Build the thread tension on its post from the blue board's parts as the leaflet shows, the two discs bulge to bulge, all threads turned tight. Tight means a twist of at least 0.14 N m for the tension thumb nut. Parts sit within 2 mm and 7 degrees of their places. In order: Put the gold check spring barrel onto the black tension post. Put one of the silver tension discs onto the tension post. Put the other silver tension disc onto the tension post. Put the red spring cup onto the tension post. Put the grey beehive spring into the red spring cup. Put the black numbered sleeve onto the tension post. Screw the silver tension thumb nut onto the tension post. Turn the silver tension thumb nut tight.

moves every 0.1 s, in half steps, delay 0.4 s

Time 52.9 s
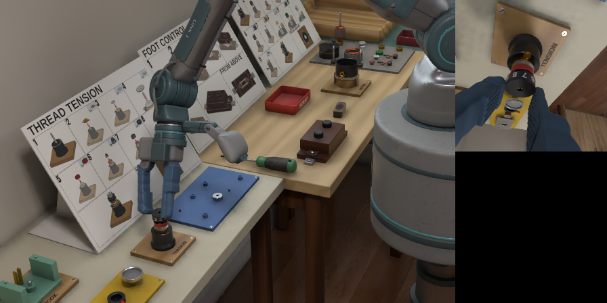C529 R457711566489584447592489462032e519577602

R502506500
R502506502
R504502501500500500510
R504498501500500500507
hold
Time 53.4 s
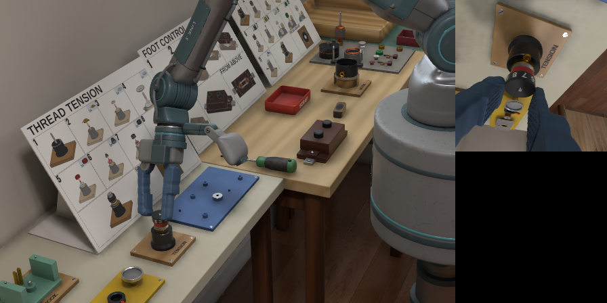C529 R457712566489584448592489462032e519578602

hold
hold
hold
R504492501
R510480508501502506500
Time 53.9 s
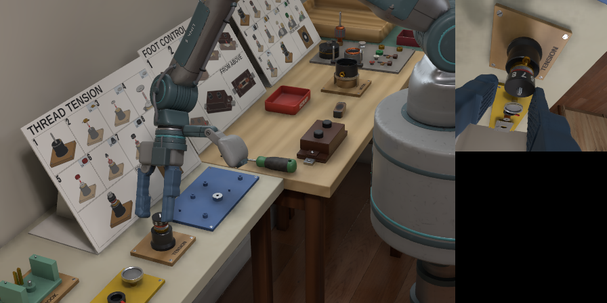C529 R457712566489584448592489462039e519579602

R515470519503502512500
R520478536508504519500
R525496550515504523500
R528508551524502523500
R525510548527498521500
R524510542530496516500
